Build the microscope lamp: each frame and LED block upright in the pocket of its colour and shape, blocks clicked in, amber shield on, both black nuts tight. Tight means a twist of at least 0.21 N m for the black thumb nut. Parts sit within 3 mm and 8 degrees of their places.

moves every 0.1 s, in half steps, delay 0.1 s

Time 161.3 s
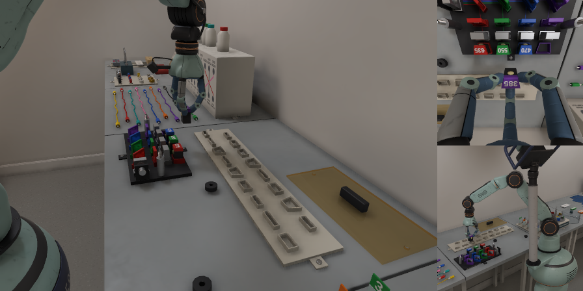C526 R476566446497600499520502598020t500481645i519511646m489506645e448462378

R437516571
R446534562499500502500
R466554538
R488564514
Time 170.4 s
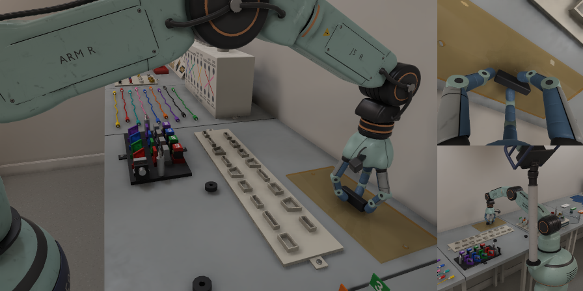C526 R576592380500600500466500594039t500462647i520511646m481511646e499501354

Ri496498500m504498500
Ri496498500m504498500
Ri496498500m500500499
Rt500501500i499500500m502499499
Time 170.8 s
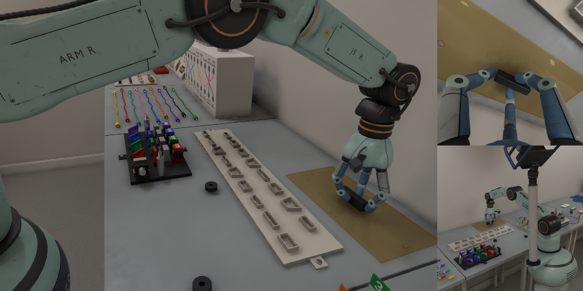C526 R576592380500600500466500594032t500462647i515509647m485508647e499501354

Rt500506499i494496497m508496496
Rt500513496i486492491m516491491
Rt500519494i478487485m524487485
Rt500519493i477488484m524487484
Rt500518494i478488486
Rm523488485
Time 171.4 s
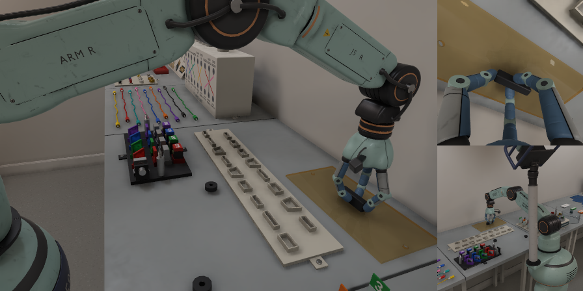C526 R576592380500600500466500594026t500466646i513507645m487507646e499501354

Ri478489486
hold
hold
R500496500
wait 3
R498474499
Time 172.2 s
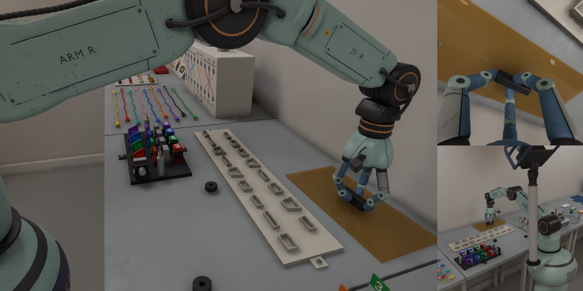C526 R576592380500600500466500594026t500467646i513507645m487507646e499501354

R498448499
R495422502
R487406507
R466408518
